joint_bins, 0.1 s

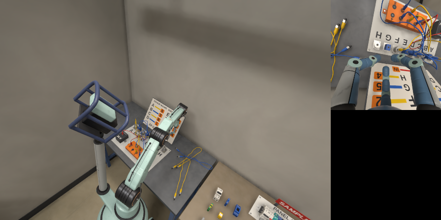R joints -12 41 46 11 105 -62, 516 166 207, -39 13 -91, 26 96 3, 28, tips 0 -22 147, 19 11 147, -19 11 147. Torso joints 262. Base. Camera -209 -364 1191, 60 48 -64, 67 -74 7

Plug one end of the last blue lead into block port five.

131 126 134 132 127 155 50 128 128 128 128 128 128 128 128 128 128 128 128 128
